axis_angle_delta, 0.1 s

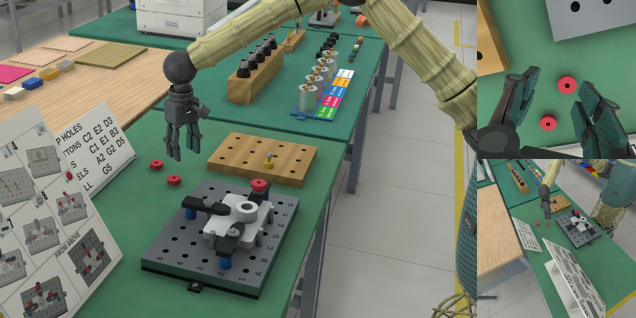R 860 -332 108, -2 0 -100, 77 64 -1, 54. Base. Camera 780 1008 815, -5 -88 -48, -100 4 3

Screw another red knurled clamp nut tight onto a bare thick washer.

position: 3.1 -2.8 -1.3; rotation: 0.01 -0.05 1.00 9.0
base: 0.0 0.0 0.0
